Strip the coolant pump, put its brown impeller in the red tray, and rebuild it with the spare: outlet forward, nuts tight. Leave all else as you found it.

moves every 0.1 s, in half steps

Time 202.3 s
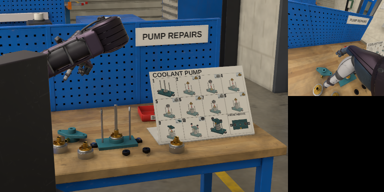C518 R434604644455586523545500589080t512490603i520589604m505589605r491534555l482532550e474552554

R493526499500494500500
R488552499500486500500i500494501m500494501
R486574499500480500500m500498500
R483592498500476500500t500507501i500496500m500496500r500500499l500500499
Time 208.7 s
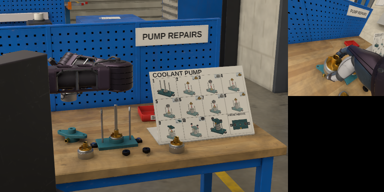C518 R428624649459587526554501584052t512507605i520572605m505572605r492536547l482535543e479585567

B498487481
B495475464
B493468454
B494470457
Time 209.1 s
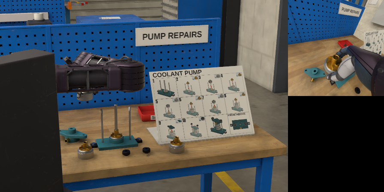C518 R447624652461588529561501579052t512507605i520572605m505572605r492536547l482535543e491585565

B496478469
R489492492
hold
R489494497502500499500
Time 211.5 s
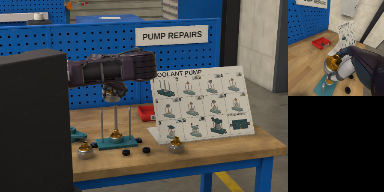C518 R469628656481588544592500540052t513507605i520572605m505572605r492536547l482535543e496579574

R510514506500524500500e489482531
R506514503499520498500e488486529
R503518501499512498500e492488520
R500522500e491484518
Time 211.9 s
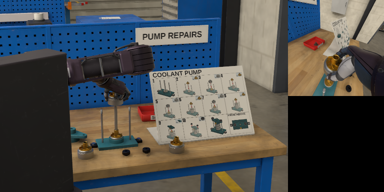C518 R471632658488588546597500526052t513507605i520572605m505572605r492536547l482535543e494575580

R499526498e492486515
R498526496
R496518497
R497506499
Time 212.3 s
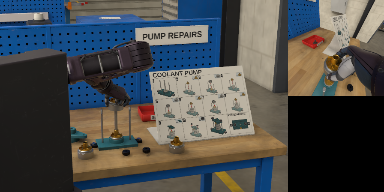C518 R471637658488588546597500526052t513507605i520572605m505572605r492536547l482535543e493574582

R497500499
hold
Rt501526496
R499498498
hold
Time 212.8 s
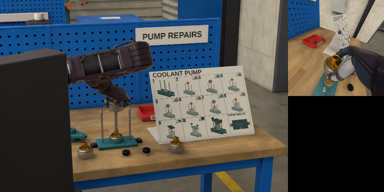C518 R471637658488588546597500526052t512507605i520572605m505572605r492536547l482535543e493574583

hold
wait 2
R498504496
R498512496498502501500
R496520497
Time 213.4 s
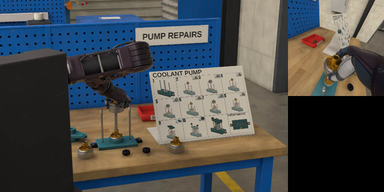C518 R471639657488588546597500525052t512507605i520572605m505572605r492536547l482535543e493574583

R497528499
R497542499
R497554499
R497560499
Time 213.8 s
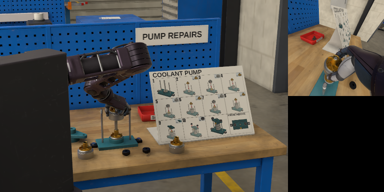C518 R471648657488588546597501525052t512507605i520572605m505572605r492536547l482535543e491576587

R496562497
R496558497
R496548497
R497534499
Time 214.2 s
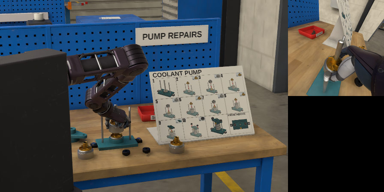C518 R471659657488588546597501525052t512507605i520572605m505572605r492536547l482535543e488579593

R497520499
R498508496
R498500496
hold
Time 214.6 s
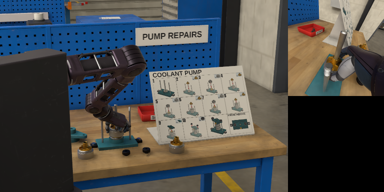C518 R471664657488588546597501525052t512507605i520572605m505572605r492536547l482535543e487580595

R497498499
hold
hold
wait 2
R499496498
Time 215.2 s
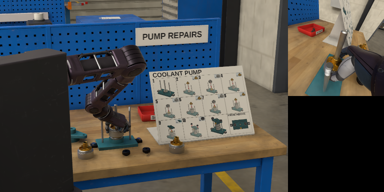C518 R471664657488588546597501525052t512507605i520572605m505572605r492536547l482535543e487580596

hold
R499496498
hold
hold
R499498498
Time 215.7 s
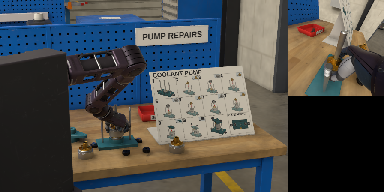C518 R471664657488588546597501525052t512507605i520572605m505572605r492536547l482535543e487580595

R499500498502498499500
R499502498
R499504498t503526496m499487498
hold
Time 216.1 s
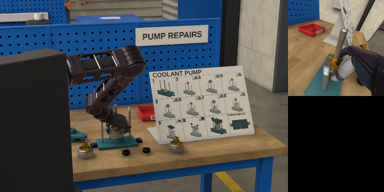C518 R471665657488588546597500526052t512507605i520572605m505572605r492536547l482535543e487580596

hold
hold
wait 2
R497504499
R497510499
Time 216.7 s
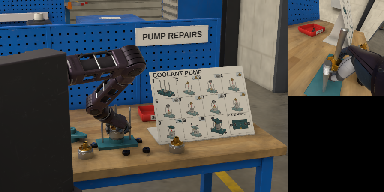C518 R471665657488588546597500526052t513507605i519572605m504572605r492536547l482535543e486581596

R497508499
R499502498
hold
hold
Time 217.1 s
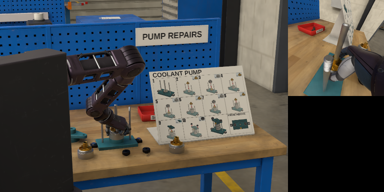C518 R471667657487588546597500526052t513507605i519572605m504572605r492536547l482535543e486581597

hold
R499500498t501513499i500494500m500494499
Rt499500500i500499500m500499500
Rt500498500i500502500m500502500
Rt500496500i500504500m500504500
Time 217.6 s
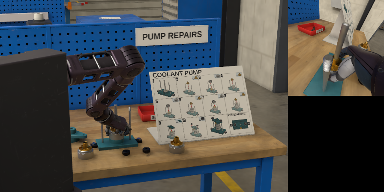C518 R471667657488588546597500526055t513504605i519572605m504572605r492536547l482535543e486581597

Ri500505500m500505500
R497498499i500502500m500503500
R498492496t500495500i500505500m500505500r500498502l500498502
R500482491t500496500r500499502l500499502
